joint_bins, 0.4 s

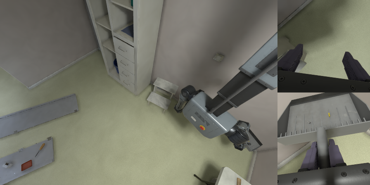R joints 61 3 146 64 -2 -54 46, 518 -501 549, 79 -17 -59, -25 -97 -6, 26. L joints -5 -3 -6 107 20 -98 133, 417 194 670, 8 -12 -99, -54 -84 5, 94. Torso joints 406. Base. Camera -708 27 2073, 33 44 -84, 82 -57 2

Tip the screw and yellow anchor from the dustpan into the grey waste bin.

128 121 127 106 85 191 189 1 128 128 128 128 128 128 128 255 129 128 128 128
